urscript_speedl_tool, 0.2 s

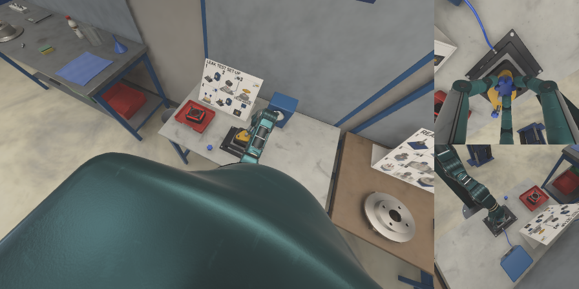R 222 729 430, 0 100 0, -17 0 -99, 32, tips 0 -26 151, 20 12 151, -21 12 151. Base. Camera 903, 0 90 43, 100 0 0

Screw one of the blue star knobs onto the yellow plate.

speedl(in_tool([0.000, 0.000, 0.000, 0.00, 0.00, 0.00]), a=5)
rq_move(181)
set_thumb([0.000, -0.030, 0.004])
set_index([0.031, 0.014, 0.007])
set_middle([-0.033, 0.020, 0.008])
set_base([0.000, 0.000, 0.00])
